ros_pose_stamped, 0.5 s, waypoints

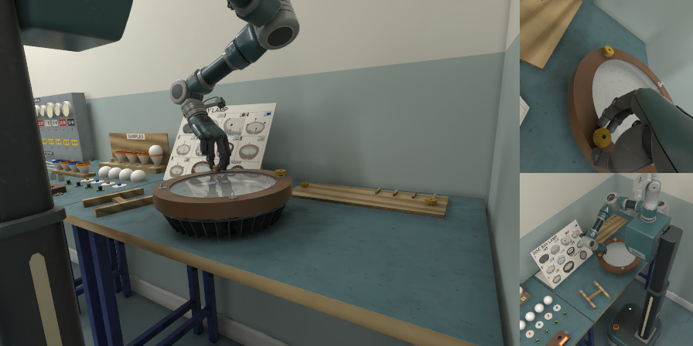R 373 6 104, 0 1 -100, -27 -96 -1, 28, tips 15 25 124, 23 69 125, 6 68 125, -10 40 66, -22 39 59. Base. Camera -248 -545 249, 82 54 -21, 54 -84 -5
pose: {position: {x: 0.3731, y: 0.0057, z: 0.1036}, orientation: {x: -0.991, y: 0.134, z: 0.002, w: 0.004}}
gripper: {position: 0.0282}
thumb: {thumb_x: 0.0149, thumb_y: 0.0252, thumb_z: 0.1244}
index: {index_x: 0.0234, index_y: 0.0688, index_z: 0.1253}
middle: {middle_x: 0.0059, middle_y: 0.0680, middle_z: 0.1255}
ring: {ring_x: -0.0098, ring_y: 0.0400, ring_z: 0.0656}
little: {little_x: -0.0215, little_y: 0.0393, little_z: 0.0593}
base: {forward: 0.0000, left: 0.0000, turn_left: 0.000}

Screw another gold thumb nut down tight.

pose: {position: {x: 0.3737, y: 0.0050, z: 0.1022}, orientation: {x: -0.963, y: 0.268, z: 0.003, w: 0.004}}
gripper: {position: 0.0049}
thumb: {thumb_x: 0.0149, thumb_y: 0.0321, thumb_z: 0.1244}
index: {index_x: 0.0235, index_y: 0.0618, index_z: 0.1253}
middle: {middle_x: 0.0059, middle_y: 0.0631, middle_z: 0.1252}
ring: {ring_x: -0.0098, ring_y: 0.0407, ring_z: 0.0653}
little: {little_x: -0.0211, little_y: 0.0391, little_z: 0.0594}
base: {forward: -0.0001, left: 0.0000, turn_left: 0.000}
